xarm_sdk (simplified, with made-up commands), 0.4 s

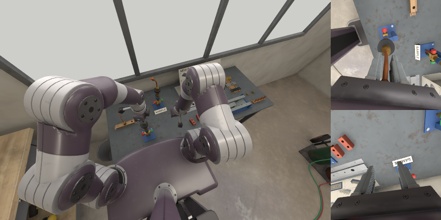R 327 -227 1018, 29 -4 -96, 14 99 0, 51. L 318 -6 1116, 0 1 -100, 91 -40 -1, 22. Base. Camera 4 -25 1725, 47 -18 -86, -36 -93 0
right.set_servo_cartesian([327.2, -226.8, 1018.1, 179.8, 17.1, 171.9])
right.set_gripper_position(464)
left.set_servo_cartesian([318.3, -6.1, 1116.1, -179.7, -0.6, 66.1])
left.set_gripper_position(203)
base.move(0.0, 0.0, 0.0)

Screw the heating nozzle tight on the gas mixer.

right.set_servo_cartesian([327.2, -226.6, 1018.1, 179.9, 17.1, 171.9])
left.set_servo_cartesian([314.2, -1.2, 1115.3, -179.3, 0.2, 15.1])
left.set_gripper_position(113)
